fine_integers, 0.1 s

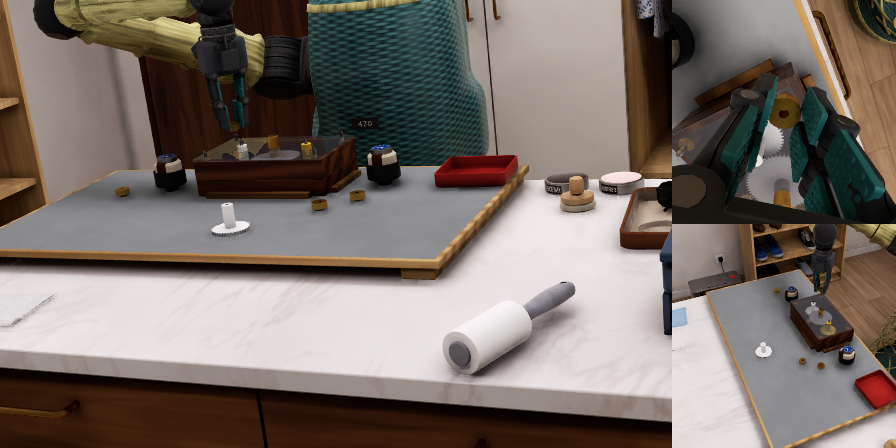R 617 -143 142, 0 0 -100, -61 79 0, 22. Camera 2530 615 540, -91 -28 -29, -25 96 -13
61660,-14258,14225,10135,-29720,-18,2234

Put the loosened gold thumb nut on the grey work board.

61293,-16860,14161,3545,-31219,29,1149
